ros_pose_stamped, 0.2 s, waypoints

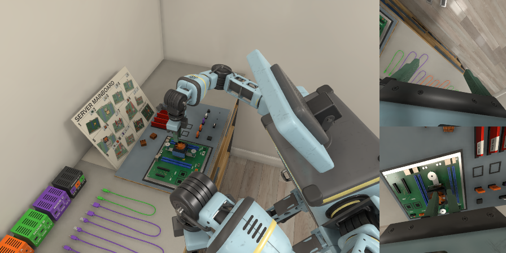R 487 -338 112, 0 0 -100, -49 -87 0, 21. L 526 200 299, 0 0 -100, 0 100 0, 110. Base. Camera 585 462 947, -14 -71 -69, -98 18 0
right_pose: {position: {x: 0.4868, y: -0.3375, z: 0.1120}, orientation: {x: -0.967, y: 0.254, z: 0.002, w: 0.000}}
right_gripper: {position: 0.0206}
left_pose: {position: {x: 0.5255, y: 0.2000, z: 0.2994}, orientation: {x: 0.000, y: -1.000, z: 0.000, w: 0.000}}
left_gripper: {position: 0.1100}
base: {forward: 0.0000, left: 0.0000, turn_left: 0.000}

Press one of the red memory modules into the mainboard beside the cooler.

right_pose: {position: {x: 0.5022, y: -0.3900, z: 0.1134}, orientation: {x: -0.967, y: 0.255, z: 0.002, w: 0.000}}
right_gripper: {position: 0.0169}
left_pose: {position: {x: 0.5255, y: 0.1995, z: 0.2997}, orientation: {x: 0.000, y: -1.000, z: 0.000, w: 0.000}}
base: {forward: -0.0001, left: -0.0002, turn_left: 0.000}
